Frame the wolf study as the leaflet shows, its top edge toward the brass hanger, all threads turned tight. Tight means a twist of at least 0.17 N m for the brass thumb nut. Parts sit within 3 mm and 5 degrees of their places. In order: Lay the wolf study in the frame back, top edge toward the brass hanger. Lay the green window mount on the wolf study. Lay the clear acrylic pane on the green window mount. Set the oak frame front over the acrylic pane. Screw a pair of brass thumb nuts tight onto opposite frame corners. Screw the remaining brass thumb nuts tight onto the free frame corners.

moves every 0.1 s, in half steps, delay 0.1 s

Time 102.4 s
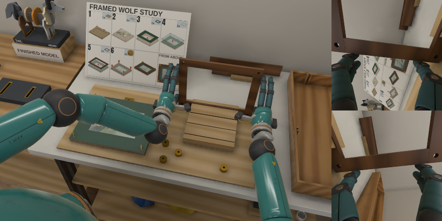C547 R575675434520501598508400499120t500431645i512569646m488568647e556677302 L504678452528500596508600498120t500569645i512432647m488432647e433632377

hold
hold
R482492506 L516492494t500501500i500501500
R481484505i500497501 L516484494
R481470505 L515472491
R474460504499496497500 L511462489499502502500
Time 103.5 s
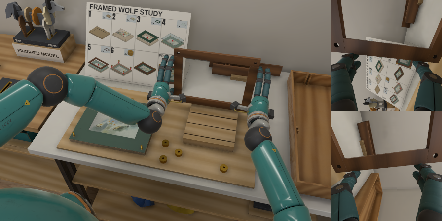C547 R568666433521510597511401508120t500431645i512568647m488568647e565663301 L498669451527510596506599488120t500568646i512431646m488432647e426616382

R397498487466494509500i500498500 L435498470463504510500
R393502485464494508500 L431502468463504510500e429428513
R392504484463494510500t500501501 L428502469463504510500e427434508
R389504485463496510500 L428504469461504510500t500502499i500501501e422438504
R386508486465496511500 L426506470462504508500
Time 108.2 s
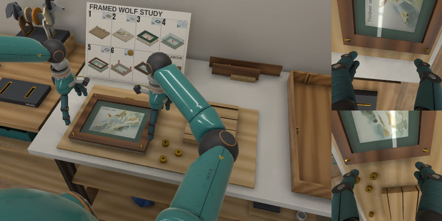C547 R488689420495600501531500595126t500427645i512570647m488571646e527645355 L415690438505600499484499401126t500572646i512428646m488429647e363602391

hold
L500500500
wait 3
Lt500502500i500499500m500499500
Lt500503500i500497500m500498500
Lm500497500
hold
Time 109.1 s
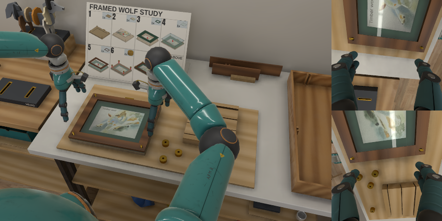C547 R488685420495600501531500595125t500428646i512571647m488571646e527643355 L415687438505600498484499401126t500574646i512427646m488427647e362600390

hold
hold
hold
hold
Rt500499500
Rt500498500i500501500m500501500
Rt500497500i500503500m500503500
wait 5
R506500492498490495500t500504500i500496500m500495500 L509500493502488505500t500496500i500505500m500504500
R515500480498474490500t500512500i500488500m500487500 L520500483502472510500t500488500i500513500m500512500
R529500462499452493500t500512500i500489500m500488500e541496480 L535500469502454510500i500512500m500512500
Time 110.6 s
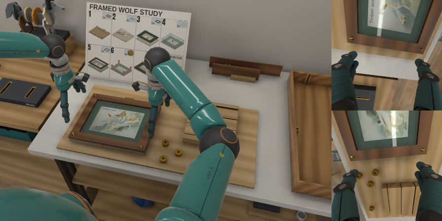C547 R489685418498600500525500597126t500428646i512571647m488570647e527643355 L416687437503600499490500400126t500572646i512430647m488429647e363600391

R541502446499434497500t500510500i500490500m500489500e567488465 L544502458500434504500t500491500i500511500m500511500
R551502432500418500500t500507500i500489500m500489500e584482451 L556500446500416500500t500493500i500511500m500511500
R556500424499406502500t500505500i500489500m500488500e586486441 L565500439500404500500t500494500i500512500m500511500
R561504417497400503500t500505500i500489500m500489500 L568502433502398501500t500494499i500511500m500511500e560462491
R561504417497398501500t500506499i500489499m500488496 L569502434502396501500t500494499i500512496m500511498e566460487
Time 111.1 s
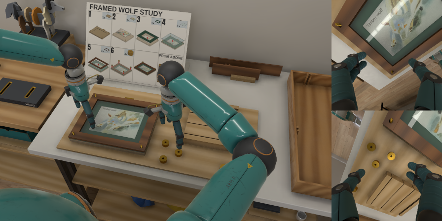C547 R501686401500600500456500590092t500442646i512553647m488551647e545640345 L430687423500600500558500418092t500558646i512449647m488448647e373593390

R560502419499398502500t500508500i500489495m500488492e541492459 L569502436500396500500t500493500i500512492m500511494e571464482
R559502418499398502500t500508500i500489490m500487486e566488422 L567504435500398500500t500492500i500513486m500512489e576466480
R561504417499398502500t500509498i500488485m500488488 L567504435500398500500t500491498i500511488m500513486e581468474
R563498418499398502500t500509494i500489488m500490492 L569496434500396500500t500491494i500510492m500511490
R561502417497398501500t500509491i500491494m500497497 L569500434500396500500t500491491i500503497m500508495
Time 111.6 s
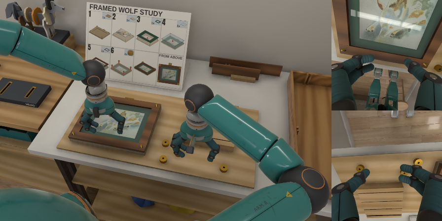C547 R518687379500600501401500516060t500455645i512533634m488531633e564637324 L449688406500600500600500500060t500546645i512469633m488468634e393583385

R559504418497400501500t500510488i500497498m500497499 L567504435500396500500t500489488i500503499m500502498
R554502430499408502500t500511489i500497499 L569502436500398500500t500488489i500502499m500503499
R546502439500422500500t500509493m500498500 L567502435500398500500t500491493e589480438
R531502457500444500500t500505500m500498499 L569502436502398501500t500496500i500502499e588484431
R521500472498464499500t500503503i500493498m500492497 L569500436502398501500t500498503i500507498m500507498e572496444
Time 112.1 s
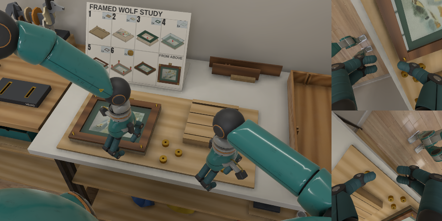C547 R532688360500600501421500439039t500470630i512527630m488527631e574628300 L467689388500600500557500582039t500529630i512473630m488474631e417577372

R512500488498482499500t500498500i500499500m500499500e503498484 L569500436500396500500t500502500i500501500m500501500e551506463
Rt500502497 L566502437500398500500t500497497e538514477
Rt500502497 L559504443500410500500t500498497m500497501e534518482
Rt500502499 L551502452500422500500t500498499e529516482
Rm500501500 L537500464501442498500e522510485
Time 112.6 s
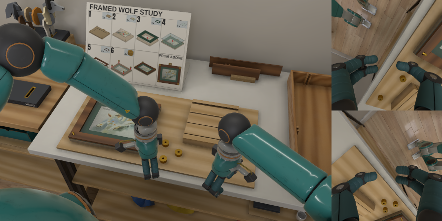C547 R534688358500600500429500430035t500473629i512525630m488525631e575626295 L484689372499600500472500596035t500527629i512475630m488475631e432578361

L523500477501464498500e512506492
L511500489500482500500
hold
hold
hold
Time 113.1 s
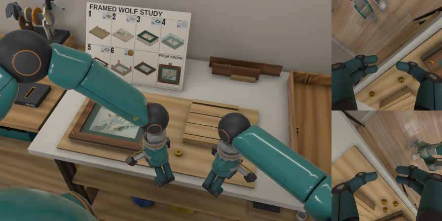C547 R534688358500600500429500430036t500473630i512525630m488526631e575626295 L489689367499600500450500587036t500527629i512475630m488474631e435580359

B501500500
B509499502
B524497505
B539495508
L504504510498500499500 B546495509
B543495508
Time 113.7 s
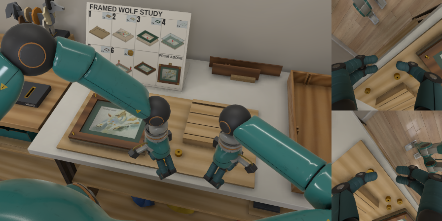C547 R536687367501600500430501429036t500473630i512525630m488526631e578626306 L491689376500600501449499586036t500527629i512475630m488474631e438580367

B530497506
B513499503
hold
hold
hold
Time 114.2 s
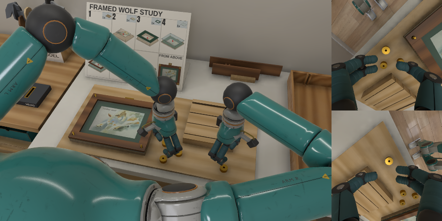C547 R540688382500600500431500428036t500473630i512525630m488526631e582626321 L494689390500600500448500585036t500527629i512475630m488474631e441580380

hold
hold
hold
hold
R501518498 L498516499
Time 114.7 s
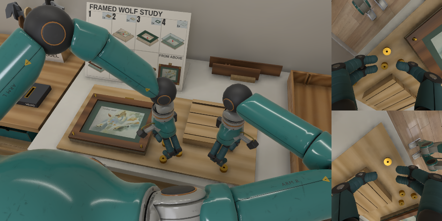C547 R540688382500600500431500428036t500473630i512525630m488526631e582626321 L494689390500600500448500585036t500527629i512475630m488474631e441580380

R502538496 L496536498
R501558492 L493556497
R502566490t500503500i500498501m500497500 L493564495t500497500i500502501m500503500
R501558492t500503499i500499500m500498499 L493556495t500497499i500501500m500502499
R502540496t500502500i500498500m500498500 L496540498t500498500i500502500m500502500
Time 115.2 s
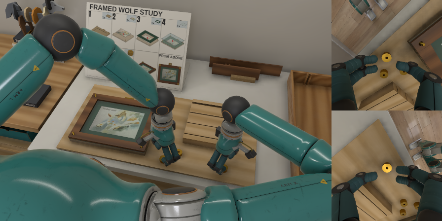C547 R540699380500600500431500428035t500473630i512525630m488525631e582631320 L493700389500600500448500585035t500527629i512475630m488475631e444586381

R500526500t500502499i500498499m500498499 L500524500t500498499i500502499m500502499
R500516500t500502500i500497500m500497500 L500516500t500498500i500503500m500503500
R500508500t500509500i500495500m500496500 Lt500491500i500505500m500505500
R500502500500502500500t500503501m500496501 L500502500500502500500t500495501
Rt500503500i500495500m500496500 L500500500500504500500i500505500m500504500
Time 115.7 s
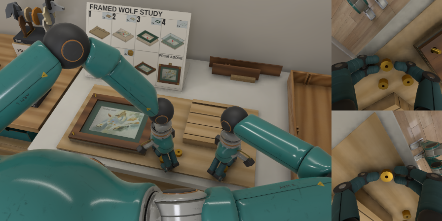C547 R540706380500600500431500428026t500478629i512522630m488521630e582634320 L493706389500600500448500585026t500522629i512478630m488479630e446590381

R500500500500502500500t500496500i500495500m500495500 Lt500503500i500505500m500505500
R500500500500502500500m500495500 Lm500500501
Rt500501499i500500499m500499499 Lt500499498i500500499m500501499
Rt500506497i500499498m500498498 Lt500496498i500501499m500502499
Rt500508496i500497498m500496497 Lm500503499
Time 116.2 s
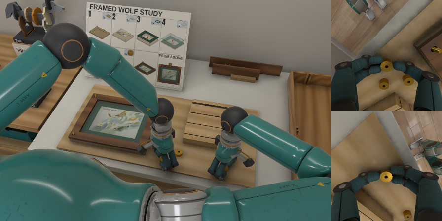C547 R540706380500600500429500429021t500478629i512516630m488516631e582634320 L493706389500600500449500586020t500521629i512484630m488482631e446590381

R500498500 L500498500m500503499
R500490500500498500500t500506498i500496499m500493497 L500492500t500497500i500502500m500504499
R500478500500494500500i500496499m500492497 L500482500500496500500
R500462500500490500500 L500466500500492500500t500497499
R499446502500486500500t500506498i500496499 L497454501500490500500t500496498i500502499m500505498
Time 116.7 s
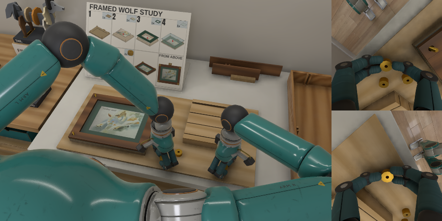C547 R540704380500600500431500428016t500482628i512514629m488517630e582633320 L493704389500600500448500586017t500518629i512485629m488482631e446589381

R492440509500482500500t500507498m500491497 L492446503500486500500t500495498m500506498
R482442523500476500500 L482446506500482500500i500503499
R466456540500470500500 L462456512500478500500t500495498m500507497e459458509
R452470556499468502500t500508497i500498500m500489495 L439470520500474500500e445466527
R439486572499464502500 L421486527500472500500t500494498e433474539
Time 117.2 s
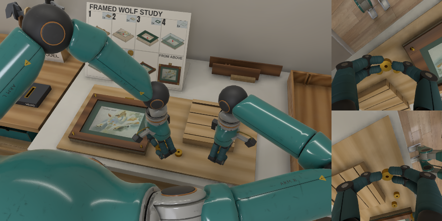C547 R536689384500600500446500416015t500482629i512511628m488517631e581630325 L488691390500600500436500577016t500518629i512486629m488483631e439578380

R432496584500460500500t500507497m500491496 L408494532500470500500e430476537
R426502586501460498500t500506497i500499500m500492496 L399498533499468502500e434474526
R426502586500460500500t500505497 L399500533499468502500
R426500586500460500500t500504498i500500501m500493497 L400500531499468502500
R426500586500458500500i500501501 L399500533500468500500
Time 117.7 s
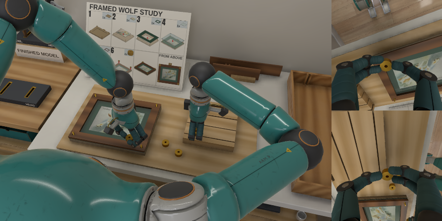C547 R518688406500600500480500402014t500483630i512511629m488517632e568639351 L464689399500600500417500556016t500517629i512486630m488483631e421571388

R429500585502458501500t500503498m500494497 L399500533500468500500
R427502584502460501500 L399500533501470503500e422490521
R426502586502460501500i500502500 L399498533501468503500e389506535
R429500585500460500500 L399500533500468500500e369518538
R437498577501464498500t500502499i500501500 L409500529500472500500e375522527
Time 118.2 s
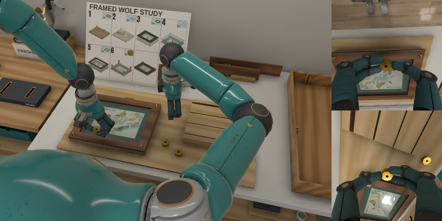C547 R498688429500600499518499402015t500482630i512512630m488517632e546640373 L436689407500600500404500529016t500517629i512486630m488483631e400568393

R447500564503470499500t500503498i500499499m500492496 L424500524502478501500e396522514
R463500545502478501500t500504498i500498499 L447500517501484503500e425518507
R477500527502486501500t500505497m500492496 L467500510499488502500e453516504
R489498515i500498499 L484498506
hold
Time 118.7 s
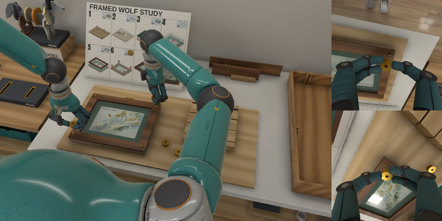C547 R485687444500600500542499409015t500482630i512512629m488517631e527636383 L418689413500600500400500510016t500517629i512486630m488483631e375573397

Rt500504499i500500501m500493497
hold
R503502499t500504498 L501502498
R506510501t500503498i500501500m500494497 L499510497
R510516502m500495497 L498520495e505510509
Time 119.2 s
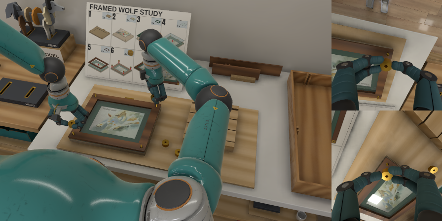C547 R485688445500600500542500409015t500482630i512511630m488517631e526636383 L418690413500600500400500509016t500517629i512486630m488483631e374573397

R512520503i500501500 L496526494e503516512
R510520502 L496526494e503516512
R506518501500498500500m500494497 L497520497e505510509
R503518499 L499516497e503510508
R500514500m500493497 L500514500e499512508
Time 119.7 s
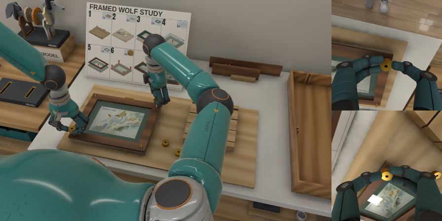C547 R488693446500600500543500410015t500482630i512512629m488517631e527638382 L417695412500600500400500509016t500517629i512486630m488483631e376577400

R500510500 L502510501e494514508
R500508500 L500508500e491514507
R498508499t500504498i500499500 L500506500t500494497m500508496e491512505
Le492508503
Rt500506498i500498499m500492497 L502500501
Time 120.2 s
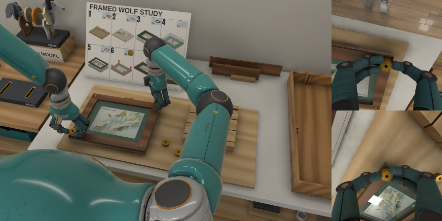C547 R488695446500600500543500410015t500482630i512512629m488517631e527640382 L417698412500600500400500509016t500518629i512487630m488483631e374580402

Rt500507497i500497499m500491496 Lt500493496i500503499
Rm500490496 Lt500492496m500509496
R500506500500506500500m500491496
R500506500500528500500i500498499m500492497
R498504499500552500500
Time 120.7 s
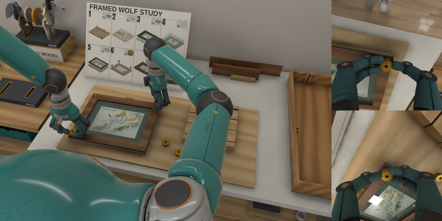C547 R488695446500600500542500409015t500482630i512511630m488517631e527640382 L417698412500600500400500509016t500518630i512487630m488483631e374580402

R498504499501564498500
R500506500501564498500t500506497
R502506501500542500500i500499499
hold
hold
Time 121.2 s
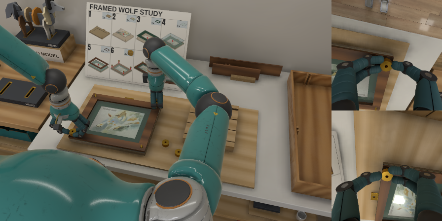C547 R487695446500600500496500400015t500482630i512511629m488517631e527641382 L417698412500600500400500509016t500518630i512487630m488483631e374580402

R503498499
R503492499
R500484500500496500500m500491496
R497478501500486500500
R494478499500464500500
